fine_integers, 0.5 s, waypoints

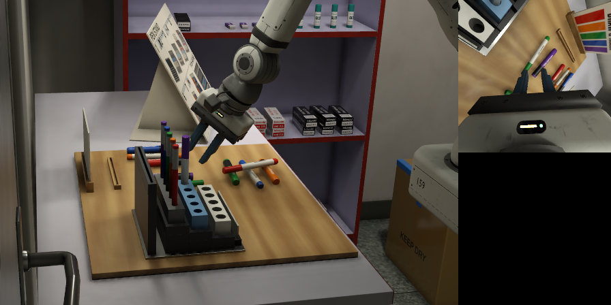R 543 -269 97, 41 -28 -87, 65 -58 50, 27. Base. Camera 865 1089 630, -26 -90 -36, -97 26 4
54301,-26857,9686,24251,11134,3663,2654,0,0,0

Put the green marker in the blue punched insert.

54438,-28419,7502,28850,4919,4935,2654,-16,0,0
